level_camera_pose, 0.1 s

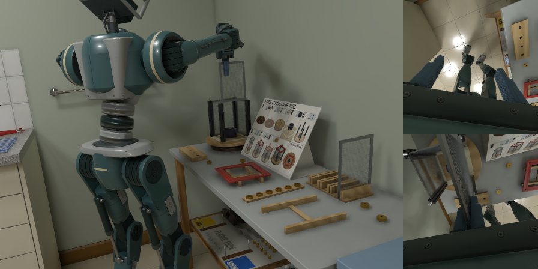R 114 102 1714, 0 100 -1, 34 -1 -94, 3. L -380 86 1724, 0 100 0, 98 0 -22, 91. Base. Camera 1251, -2 23 97, 100 8 0
R529525678500600499534499406003 L405521681500600500598500478091 B500500500

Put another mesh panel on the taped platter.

R529526678500600499534499406000
